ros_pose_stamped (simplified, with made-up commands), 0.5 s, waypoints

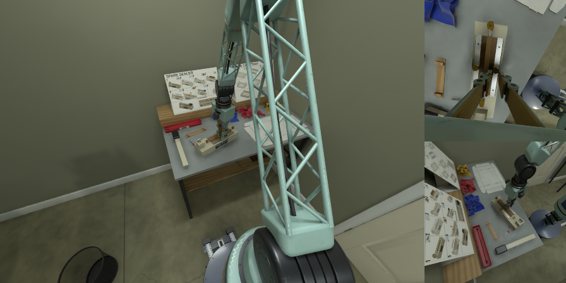R 721 -157 100, 0 -1 -100, -96 -27 0, 22. Camera 55 181 792, 65 -26 -71, -37 -93 0
pose: {position: {x: 0.7212, y: -0.1567, z: 0.1002}, orientation: {x: 0.796, y: -0.605, z: 0.004, w: 0.003}}
gripper: {position: 0.0218}

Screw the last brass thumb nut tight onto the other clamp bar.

pose: {position: {x: 0.7258, y: -0.1735, z: 0.1006}, orientation: {x: 0.796, y: -0.605, z: 0.002, w: 0.000}}
